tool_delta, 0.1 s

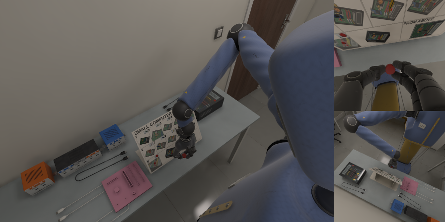R 73 945 512, 0 100 0, 92 0 40, 14, tips 0 -20 176, 15 17 178, -15 16 178. Base. Camera 1065, -2 74 67, 100 3 0

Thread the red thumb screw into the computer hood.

R517551494499500499486t500510496i500492496m500491497 B500500500
